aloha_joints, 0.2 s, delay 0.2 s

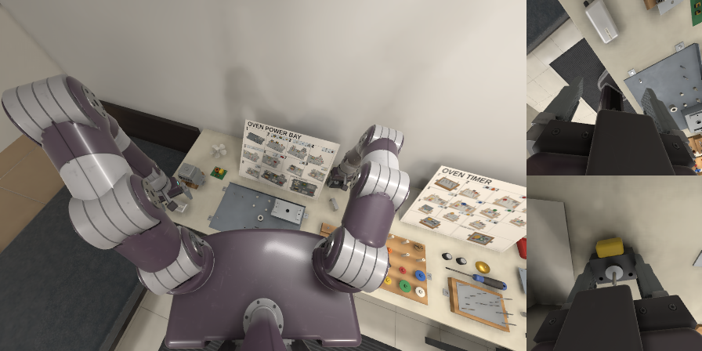R joints 25 70 21 69 1 20 -22, 473 -371 18, 0 0 -100, -7 -100 0, 60. L joints 31 23 22 127 5 6 -9, 309 328 207, 0 0 -100, 47 -88 0, 94. Torso joints 903. Base. Camera 34 0 904, 48 0 -88, -1 -100 0
[0.549, 0.410, 0.391, 2.217, 0.094, 0.113, -0.156, 1.00, 0.432, 1.213, 0.358, 1.205, 0.025, 0.352, -0.390, 0.63, 0.903, 0.000, 0.000, 0.000]

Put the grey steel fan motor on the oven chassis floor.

[0.552, 0.414, 0.393, 2.215, 0.044, 0.106, -0.109, 1.00, 0.437, 0.966, 0.385, 1.392, 0.021, 0.383, -0.395, 0.53, 0.903, 0.000, 0.000, 0.000]
